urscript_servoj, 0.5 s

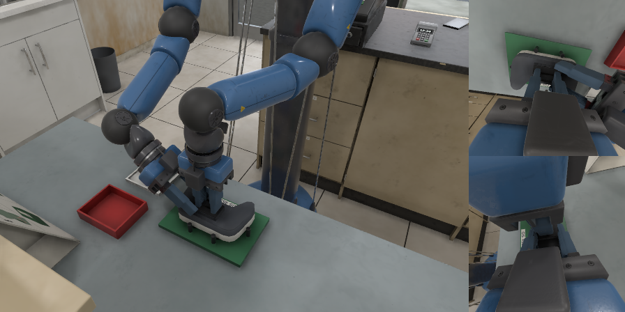R joints -11 23 54 57 -74 -95, 549 59 943, 0 82 -57, 100 0 1, 42. L joints -16 21 76 0 -97 16, 547 85 950, 0 0 -100, 0 -100 0, 27. Torso joints 831. Base. Camera 934 370 1472, -67 -38 -64, -50 87 0
servoj([-0.1909, 0.4036, 0.9412, 1.0017, -1.2858, -1.6605]) # right
rq_move(140) # right
servoj([-0.2740, 0.3687, 1.3272, -0.0037, -1.6936, 0.2729]) # left
rq_move(183) # left
set_torso([0.831])
set_base([0.000, 0.000, 0.0000])

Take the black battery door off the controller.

servoj([-0.1924, 0.4232, 0.8755, 1.0041, -1.2612, -1.6950]) # right
rq_move(139) # right
servoj([-0.2719, 0.3794, 1.3376, -0.0017, -1.7172, 0.2722]) # left
rq_move(255) # left
set_base([0.000, 0.000, -0.0005])
